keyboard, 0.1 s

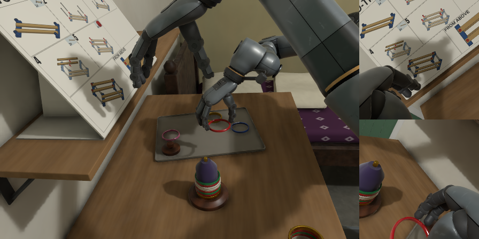R 68 464 714, 0 100 0, -97 0 -24, 66, tips 16 4 124, 27 85 124, 6 87 125, -16 80 121. L -30 186 459, 0 100 0, 99 0 -16, 96, tips 17 13 122, 29 -106 123, 6 -107 125, -18 -107 121. Camera 617, -6 53 85, 99 11 0

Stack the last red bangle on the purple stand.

R> a7 r5 s21 q1 x4
